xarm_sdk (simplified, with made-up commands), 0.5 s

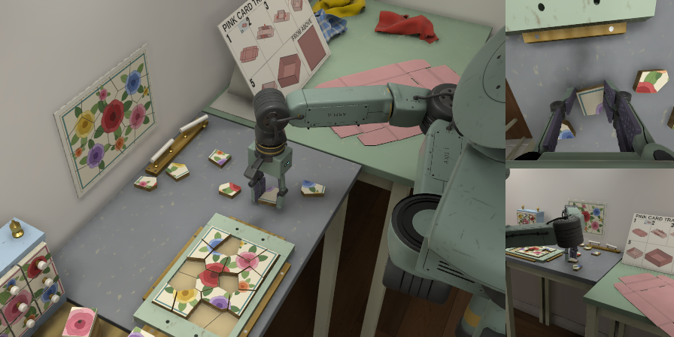R 602 -168 25, 0 0 -100, 100 -9 0, 47. Base. Camera 176 680 976, 36 -65 -67, -88 -48 -1
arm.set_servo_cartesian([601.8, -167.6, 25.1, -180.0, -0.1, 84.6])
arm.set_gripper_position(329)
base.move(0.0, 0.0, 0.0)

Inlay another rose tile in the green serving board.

arm.set_servo_cartesian([601.9, -167.6, 37.2, -180.0, -0.1, 84.7])
arm.set_gripper_position(287)
base.move(-0.1, 0.0, 0.0)
